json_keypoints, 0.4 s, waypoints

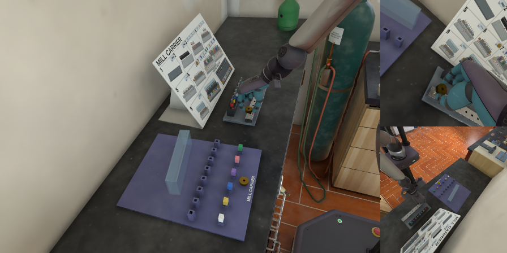R 513 -113 68, 0 1 -100, 100 4 0, 10, tips 15 30 124, 15 65 125, 6 45 63, -10 42 56, -22 42 51. Base. Camera 339 593 673, 38 -63 -68, -90 -41 -13
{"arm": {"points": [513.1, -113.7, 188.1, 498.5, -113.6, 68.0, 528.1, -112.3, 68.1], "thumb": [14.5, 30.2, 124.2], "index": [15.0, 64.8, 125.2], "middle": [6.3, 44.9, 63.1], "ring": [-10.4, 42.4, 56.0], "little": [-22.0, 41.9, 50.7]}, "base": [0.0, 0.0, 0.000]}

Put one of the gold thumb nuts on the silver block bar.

{"arm": {"points": [511.9, -112.6, 184.7, 502.2, -113.3, 64.7, 522.1, -112.5, 64.7], "thumb": [15.5, 47.5, 119.1], "index": [17.9, 47.1, 119.4], "middle": [6.3, 44.5, 63.1], "ring": [-10.6, 42.6, 55.8], "little": [-21.6, 41.9, 50.6]}, "base": [-0.2, -0.1, 0.000]}
